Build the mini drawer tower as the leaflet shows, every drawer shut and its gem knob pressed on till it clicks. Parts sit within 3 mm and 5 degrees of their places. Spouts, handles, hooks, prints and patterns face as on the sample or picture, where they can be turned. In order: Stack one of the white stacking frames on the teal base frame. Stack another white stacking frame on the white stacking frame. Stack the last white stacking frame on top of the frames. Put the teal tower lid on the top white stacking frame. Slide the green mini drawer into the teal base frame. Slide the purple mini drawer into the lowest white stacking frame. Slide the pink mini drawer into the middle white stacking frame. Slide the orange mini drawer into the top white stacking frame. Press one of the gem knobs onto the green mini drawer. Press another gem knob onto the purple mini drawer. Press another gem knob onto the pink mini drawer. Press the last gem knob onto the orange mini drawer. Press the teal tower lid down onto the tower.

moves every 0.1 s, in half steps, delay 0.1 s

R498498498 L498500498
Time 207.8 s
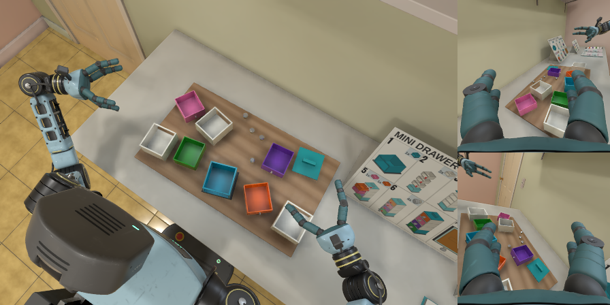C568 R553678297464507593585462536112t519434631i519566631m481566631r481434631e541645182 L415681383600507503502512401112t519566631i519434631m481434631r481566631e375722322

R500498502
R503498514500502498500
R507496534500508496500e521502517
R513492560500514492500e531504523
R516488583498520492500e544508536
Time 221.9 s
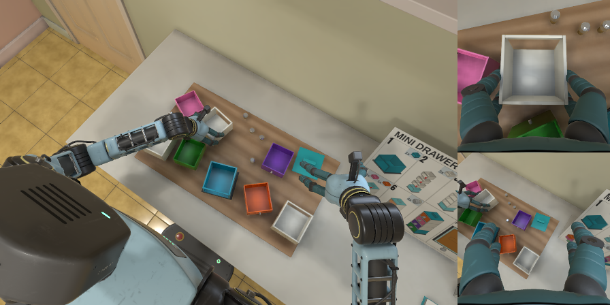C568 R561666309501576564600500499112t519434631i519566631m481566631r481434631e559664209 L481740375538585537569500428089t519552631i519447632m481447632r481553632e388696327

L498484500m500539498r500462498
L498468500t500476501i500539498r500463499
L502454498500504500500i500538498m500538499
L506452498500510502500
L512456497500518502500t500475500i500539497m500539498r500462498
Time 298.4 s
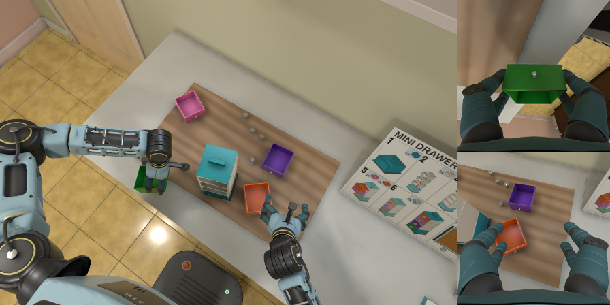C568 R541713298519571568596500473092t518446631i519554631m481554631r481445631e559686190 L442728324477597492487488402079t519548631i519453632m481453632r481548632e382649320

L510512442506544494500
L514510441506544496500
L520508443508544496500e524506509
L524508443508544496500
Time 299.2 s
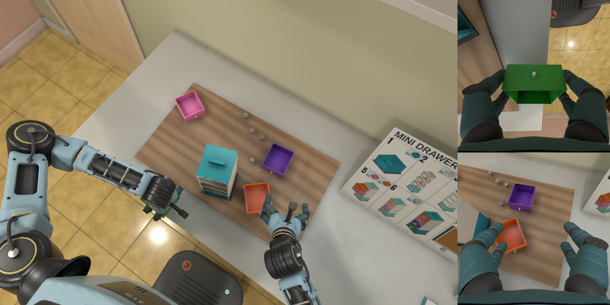C568 R541713298519571568596500473092t518446631i519554631m481554631r481445631e559686190 L448732305484598512437499423079t519548631i519453632m481453632r481548632e388652321

L536498450512544499500
L536498450512544499500
L538496452514544499500
L538498454514544501500
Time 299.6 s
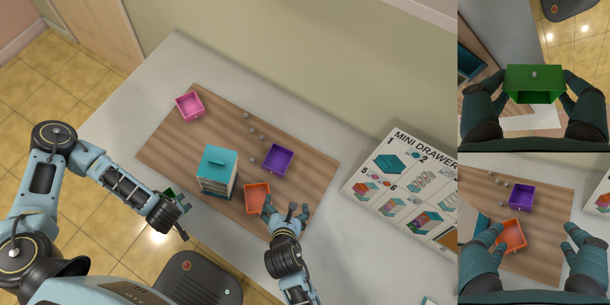C568 R541713298519571568596500473092t518446631i519554631m481554631r481445631e559686191 L454732297489597523418504443079t519548631i519453632m481453632r481548632e398656323

L540498458514542501500e580512501
L540500462514542501500
L543502470514542503500
L543506476514544503500
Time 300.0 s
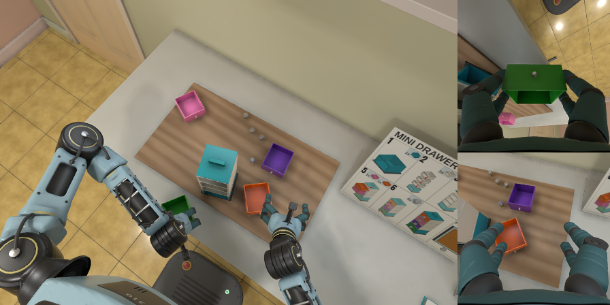C568 R541713298519571568596500473092t518446631i519554631m481554631r481445631e559686191 L462732290496594533406507467079t519548631i519453632m481453632r481548632e412659323

L543512486514544503500
L544516494516542503500
L544522502516542505500
L544526508516542505500t500484501i500521499
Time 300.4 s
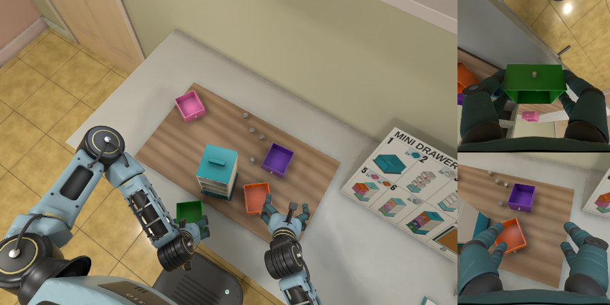C568 R541713298519571568596500473092t518446631i519554631m481554631r481445631e559686191 L470733287503591542400507494079t519548631i519453632m481453632r481548632e424660322

L545528514516540505500e546492488
L541528516514536505500e542490488
L531524517512528505500
L523518513508520504500
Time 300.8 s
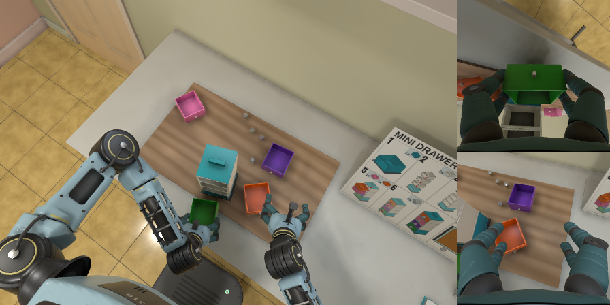C568 R541713298519571568596500473092t518446631i519554631m481554631r481445631e559686190 L478738290511586549402502518079t519548632i519453632m481453632r481548632e432659319

L510510508
L502504504502504500500
L498500500
hold
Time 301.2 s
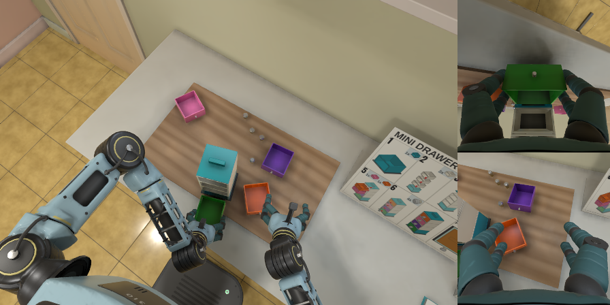C568 R541713298519571568596500473092t518446631i519554631m481554631r481445631e559686190 L482741292514585551404499527078t519548632i519453632m481453632r481548632e435659319

hold
L500502506
L505502518500502500500
L509502532
L512500544
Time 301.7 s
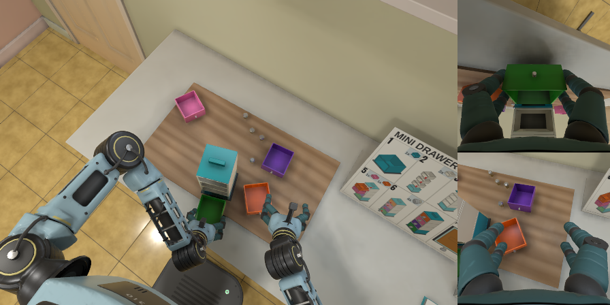C568 R541713298519571568596500473092t518446631i519554631m481554631r481445631e559686190 L482741293514585551404499527078t519548632i519453632m481453632r481548632e434659319

L512500550
L512498552
L512498548
L510498540
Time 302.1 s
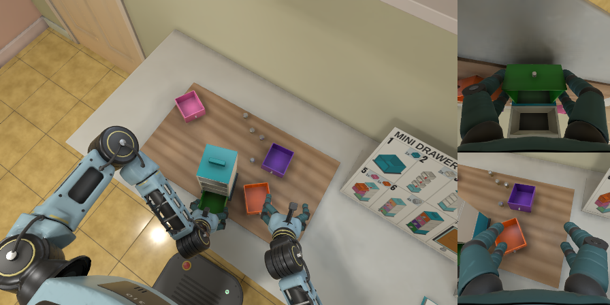C568 R541713298519571568596500473092t518446631i519554631m481554631r481445631e559686190 L484741301514585551404499528078t519548632i519453632m481453632r481548632e431656321

L507498524
hold
hold
hold
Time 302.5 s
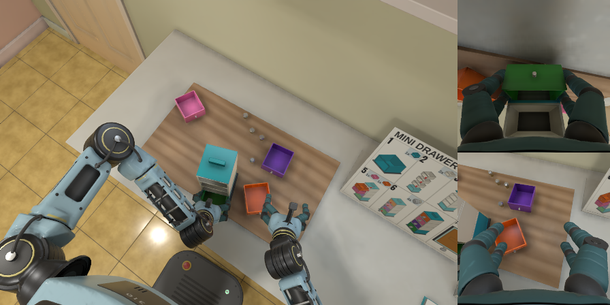C568 R541713298519571568596500473092t518446631i519554631m481554631r481445631e559686190 L486741307514585551404499528078t519548632i519453632m481453632r481548632e430654322

L498500498t500488501i500516500m500518500r500482500
L498502498t500496500i500505500m500506500r500494500
Lt500501500i500499500m500499500r500501500
L498500496t500503500i500497500m500497500r500503500
L493500480t500505500i500495500m500495500r500505500
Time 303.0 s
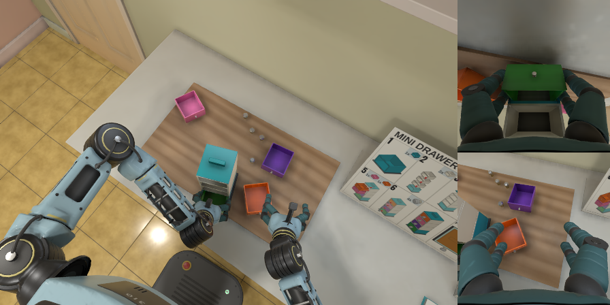C568 R541713298519571568596500473092t518446631i519554631m481554631r481445631e559686190 L486742307514585551404499528082t519550632i519451632m481451632r481550631e430655322

L486500461t500511500i500488500m500488500r500511500e514508493
L477500439t500509500i500490500m500490500r500509500e520514489
L469500429e519518487
L457504438t500501499
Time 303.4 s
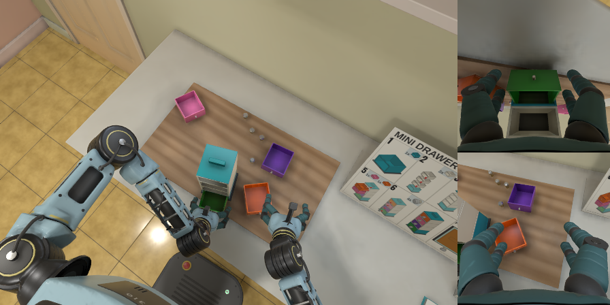C568 R541713298519571568596500473092t518446631i519554631m481554631r481445631e559686190 L484742300514585551404499528102t519560632i519441632m481441632r481559632e432656321

L448508458
L441512488498500500500
L445514514e451504514
L466508538e443500516
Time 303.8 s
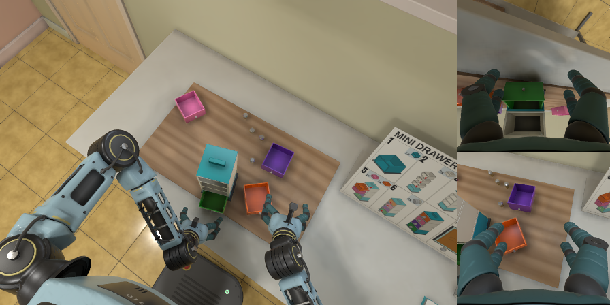C568 R541713297519571568596500473092t518446631i519554631m481554631r481445631e559685190 L475743293515585551404500528104t519560631i519440632m481440632r481560631e431659320

L490500552e451490516
L511494566
L519492571
L517494561
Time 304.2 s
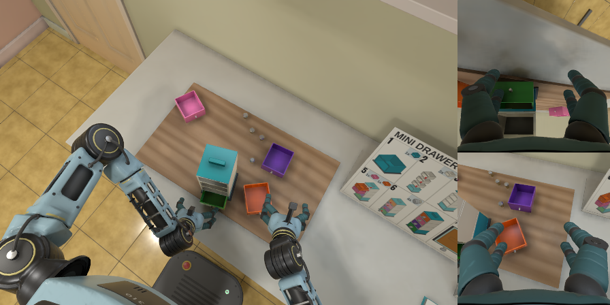C568 R541713298519571568596500473092t518446631i519554631m481554631r481445631e559686190 L473744303514585550404500528104t519560631i519440632m481440632r481560631e422658323

L512496546
L505496526
hold
hold
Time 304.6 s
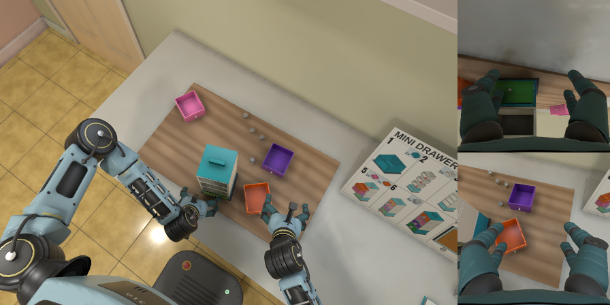C568 R541713298519571568596500473092t518446631i519554631m481554631r481445631e559686190 L476743311514585550404499528104t519560631i519440632m481440632r481560631e419654324

hold
R499504512500502500500t500497500i500503500m500502500r500498500 L493500484
R497510528500504500500 L485498473
R496518552498508500500i500502500m500502500 L469494467500498500500
R495526570498510500500 L453488476500494500500e462516500
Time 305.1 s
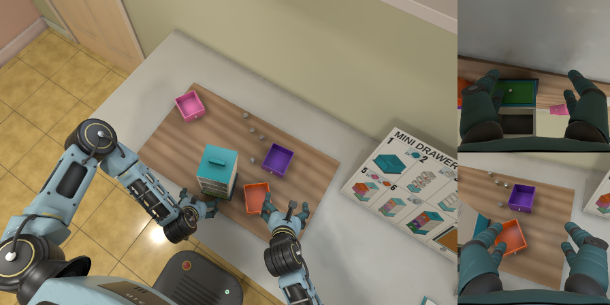C568 R541714300520571568596500472096t518444631i519556631m481556631r481444631e558687192 L475743309514585550404499528104t519560631i519440632m481440632r481560631e419655324

R496530590498512500500 L430478491500490500500e432506503
R494536600498514500500 L410472510500486502500e398502500
R493536608498514500500 L407466532500482502500e390484499
R491538608498516502500 L418464550498480502500t500497500i500503499m500503499r500496499e390476491
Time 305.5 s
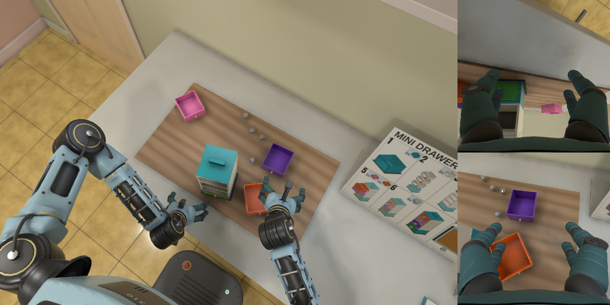C568 R541720314524572565594500465097t518443631i519557631m481557631r481444631e552692207 L464740306512585551403499523104t519560631i519440632m481440632r481560631e409656324

R492536600500514500500 L437458575500478502500t500495501i500506501m500506501r500494501e397460490
R496536586500514500500 L454454594500478502500t500497501i500503500m500503500r500497500
R497530566502510500500 L469450607500478500500t500494501i500507501m500508501r500492501
R498522546502508500500 L481446611500480500500t500501499i500499499m500499499r500501499
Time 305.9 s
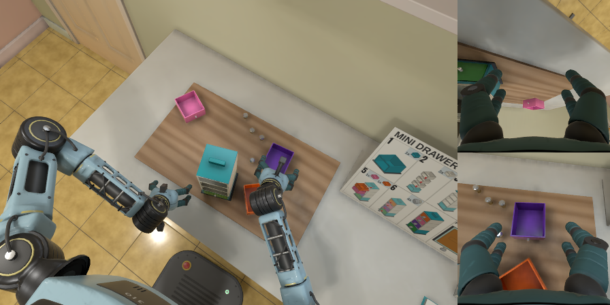C568 R539727332530573561590500457097t518443631i519557631m481557631r481444631e542692224 L451733318504586551401498511096t519556631i519444632m481444632r481556632e390650323

R499512524 L487440611498480500500
L491438608498480500500t500503499i500497499
L492436602500482498500r500502500
L494440592500484498500
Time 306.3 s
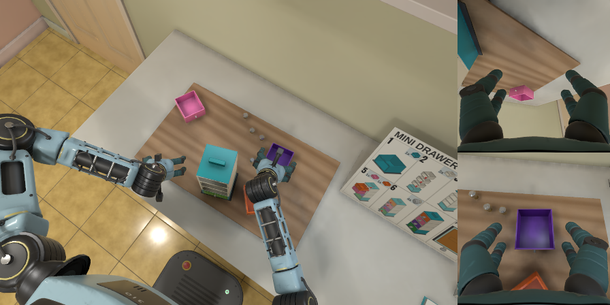C568 R539730339532573561589500454097t518443631i519557631m481557631r481444631e538691230 L448723338498587550400499499097t519557631i519444631m481444631r481556631e380642320

L493452572500488498500e494476498
L494464552500490500500
L497480528
R502498498
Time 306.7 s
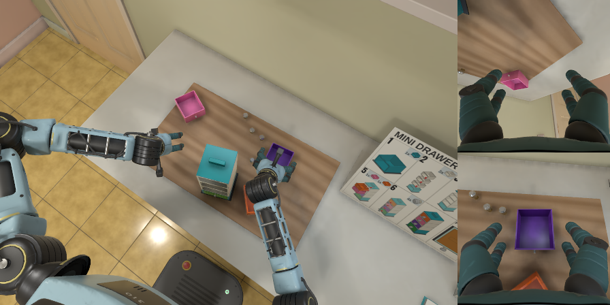C568 R539730339532573561589500454097t518443631i519557631m481557631r481444631e538691230 L446714353495587549400500491097t519557631i519443631m481443631r481557631e378638319

hold
hold
hold
hold
hold
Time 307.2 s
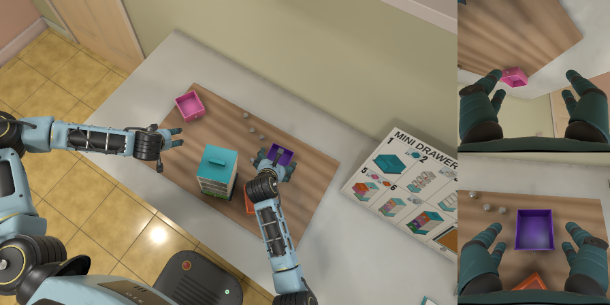C568 R539730339532573561589500454097t518443631i519557631m481557631r481444631e538691230 L446713354494587549401499489097t519557631i519443631m481443631r481557631e378637319

L502498496
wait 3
R502516496
R502534496
R502556496e492500502
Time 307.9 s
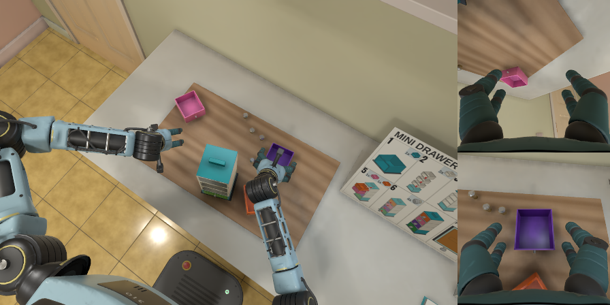C568 R539731339532573561589500454097t518443631i519557631m481557631r481444631e538691230 L446713354494587549401499489097t519557631i519443631m481443631r481557631e379637319

R502564498
R502556496
R500542496t500506500i500494500m500493500r500506500
R500522496t500502501i500498501m500497501r500502501
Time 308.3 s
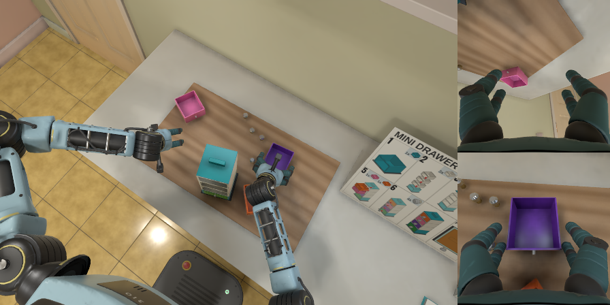C568 R540742339532573561589500454097t518444631i519557631m481557631r481444631e536692231 L446713354494587549401499489097t519557631i519443631m481443631r481557631e379637319

R500510498t500507501i500489502m500489502r500511502
Rt500504500i500496500m500495500r500504500
Rt500503499i500498499m500497499r500507499
Rt500503499i500503499m500504499r500495499
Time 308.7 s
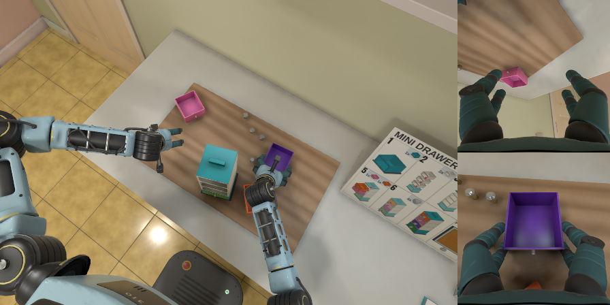C568 R539744339532573561589500454083t518450632i519549632m481549632r481450632e535692231 L446713354494587549401499489097t519557631i519443631m481443631r481557631e379637319

Rt500504500
Ri500494500m500493500r500506500
Rt500510500i500482500m500481500r500519500
Rt500515500i500473499m500472499r500528499
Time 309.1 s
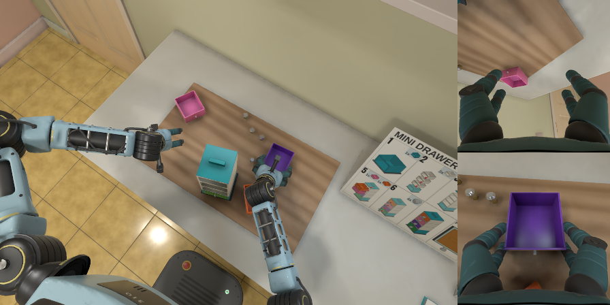C568 R539744339532573561589500454081t518453631i519550631m481550631r481451632e535692231 L446713354494587549401499489097t519557631i519443631m481443631r481557631e379637319

R502496496t500517500i500475499
R500482496
R500464494
R493440484498498502500
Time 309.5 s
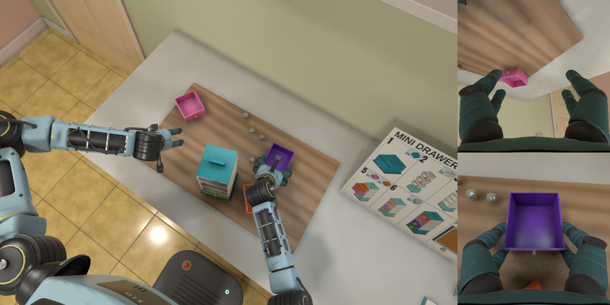C568 R539742339532573561589500454079t518454631i519548631m481548631r481453632e535692230 L446713354494587549401499489097t519557631i519443631m481443631r481557631e379637319

R489426466496496502500e527500479
R475418441496494500500e534504461
R464422417494490500500
R454438396494488502500
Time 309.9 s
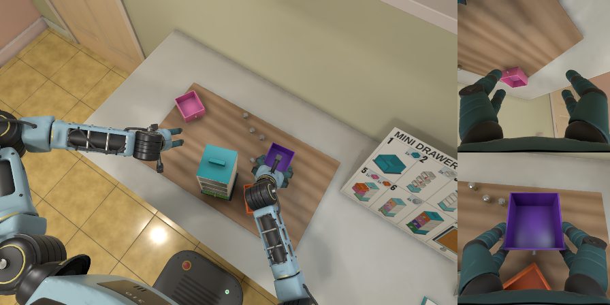C568 R537730332530574560590500456079t518454631i519548631m481548631r481453632e540692226 L446713354494587549401499489097t519557631i519443631m481443631r481557631e379637319

R449454384494488502500
R445474378494490502500e521514419
R443488376496492500500e516510417
R439500378496492500500e512506417
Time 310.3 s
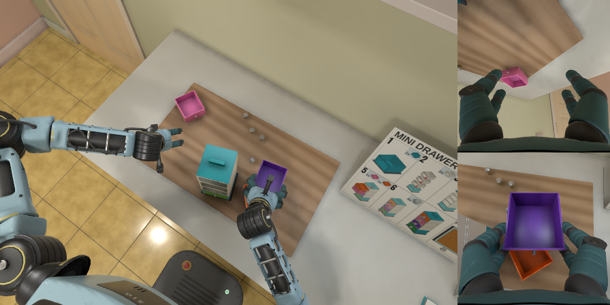C568 R528722313525576560593499462079t518454631i519548631m481548631r481453632e544695213 L446713354494587549401499489097t519557631i519443631m481443631r481557631e379637319

R435504381496492500500e505504418
R429508383496492502500e497504424
R421508389498492502500e489506430
R414510410498492502500e478510451
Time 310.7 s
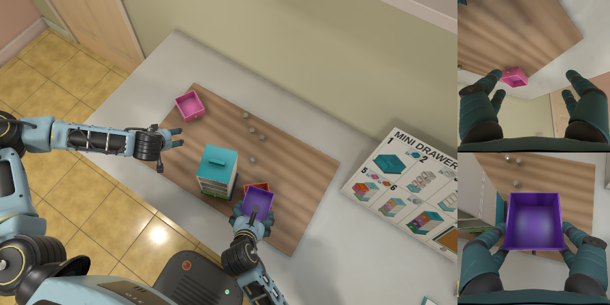C568 R516723292522577560594499467079t518454631i519548631m481548631r481453632e546696198 L446713354494587549401499489097t519557631i519443631m481443631r481557631e379637319

R407512436500492500500e465516473
R399516470502494500500e446524502
R392516501506496500500e433530527
R393516529508496500500e424530547
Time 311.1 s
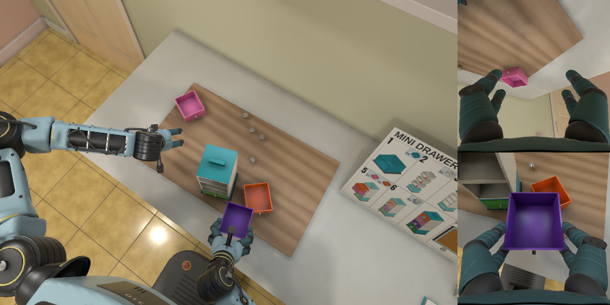C568 R500725282519577561596499471079t518454631i519548631m481548631r481453632e540699192 L446713354494587549401499489097t519557631i519443631m481443631r481557631e379637319

R402514546508496498500e426526555
R422512547508496498500e438516551
R446508538e456508540
R471504521
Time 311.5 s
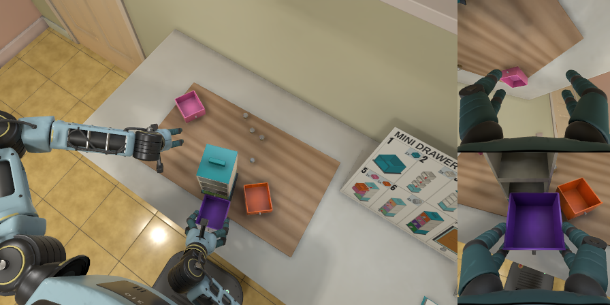C568 R483728290520573565596499472079t518454631i519548631m481548631r481453632e527703201 L446713354494587549401499489097t519557631i519443631m481443631r481557631e379637319

hold
hold
hold
hold
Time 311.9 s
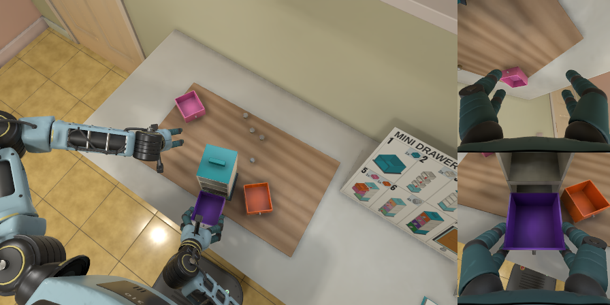C568 R481728292519573566596499473079t518454631i519548631m481548631r481453632e524704203 L446713354494587549401499489097t519557631i519443631m481443631r481557631e379637319

R504502506502500502500
R509502518
R513502533
R514500543
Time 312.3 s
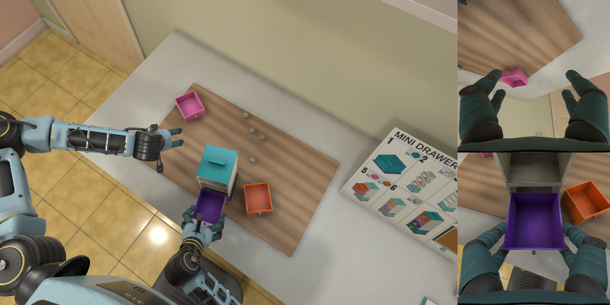C568 R482728294518573566596500473079t518454631i519548631m481548631r481453632e524704204 L446713354494587549401499489097t519557631i519443631m481443631r481557631e379637319

R516500551
R516498553e502494540
R516498547
R514498539
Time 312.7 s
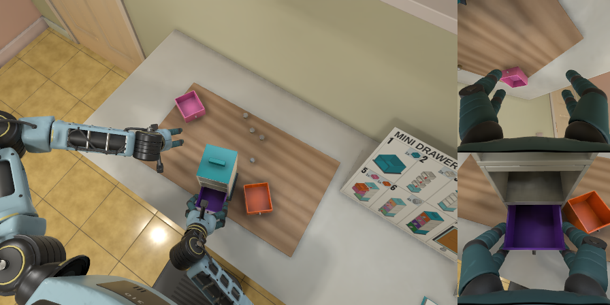C568 R484729303519573566596500473079t518454631i519548631m481548631r481453632e524703209 L446713354494587549401499489097t519557631i519443631m481443631r481557631e379637319

R509498524
hold
hold
hold
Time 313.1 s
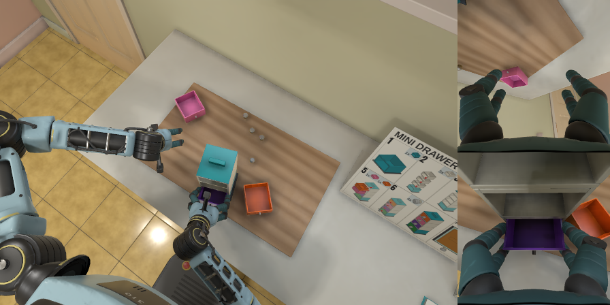C568 R486729308518573566596500473079t518454631i519548631m481548631r481453632e524702213 L446713354494587549401499489097t519557631i519443631m481443631r481557631e379637319

R500500498t500512500i500481500m500481500r500518500
Rt500504500i500494500m500494500r500506500
Rt500499500i500501500m500501500r500499500
R500500494t500497500i500503500m500503500r500497500
R495500480t500495500i500505500m500505500r500495500
R492500462t500486500i500512500m500512500r500487500
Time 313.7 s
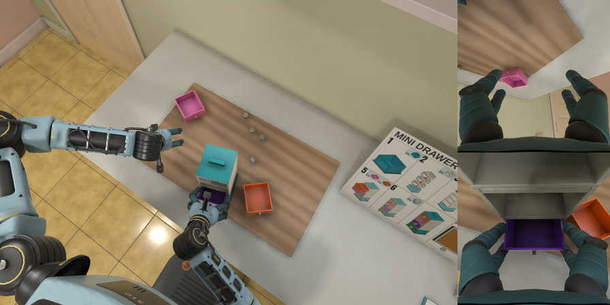C568 R486729308518573566596500473083t518452631i519551631m481550631r481451631e524702213 L446713354494587549401499489097t519557631i519443631m481443631r481557631e379637319

R487500440t500489500i500509500m500510500r500490500
R491502428m500506500e514504455
R507510434t500499500i500501500
R528516447
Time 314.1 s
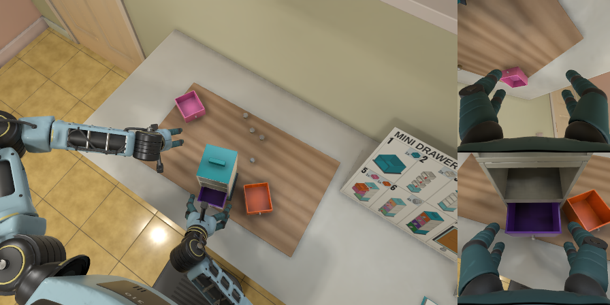C568 R484729299518573566596501473105t518439631i519560631m481560631r481440632e525703207 L446713354494587549401499489097t519557631i519443631m481443631r481557631e379637319

R545522466
R551520482
R544514506
R531506529e515496519
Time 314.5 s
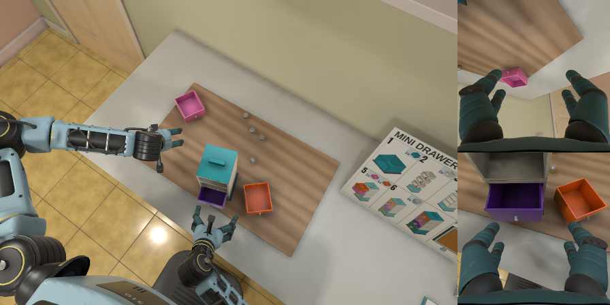C568 R490732292518573566596500473105t518439631i519561631m481560631r481440632e531702199 L446713354494587549401499489097t519557631i519443631m481443631r481557631e379637319

R522498551e504498540
R519494561e498498550
R516494555e496496542
R514494539e497496532
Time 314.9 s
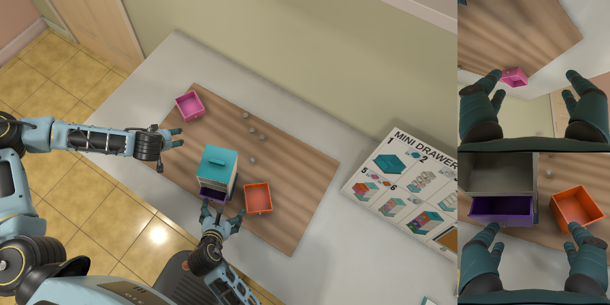C568 R495733300518573566596500473105t518439631i519561631m481560631r481440632e533702204 L446713354494587549401499489097t519557631i519443631m481443631r481557631e379637319

R509496520
hold
hold
hold
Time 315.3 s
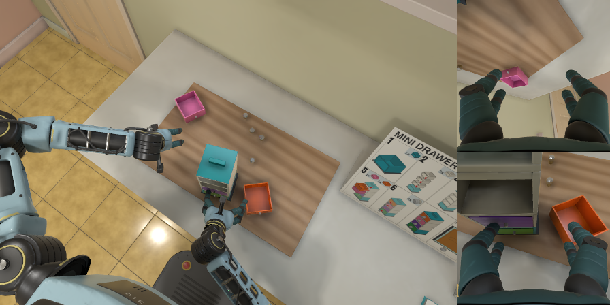C568 R497732305518573566596500473105t518439631i519561631m481560631r481440632e532701208 L446713354494587549401499489097t519557631i519443631m481443631r481557631e379637319

hold
R497500484 L507498512502498500500
R499496472 L513498527504494498500
R510490462496498500500 L524496553504488498500
